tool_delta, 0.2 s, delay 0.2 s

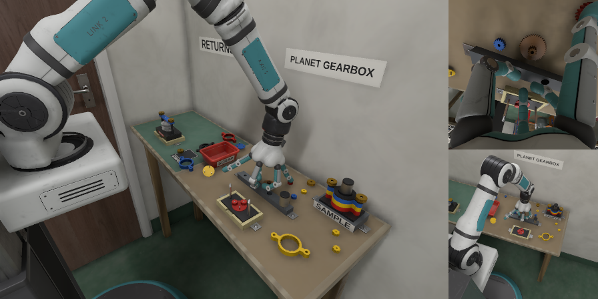R 99 481 607, -20 98 -6, 1 -6 -100, 26, tips 0 -21 133, 110 -36 132, 12 17 133, -12 17 133, -111 -36 131. Base. Camera 511, -1 50 86, 100 2 0

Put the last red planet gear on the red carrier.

R498501493500499500501t500500500i503500496m501500500r500500500l498499498 B500500500
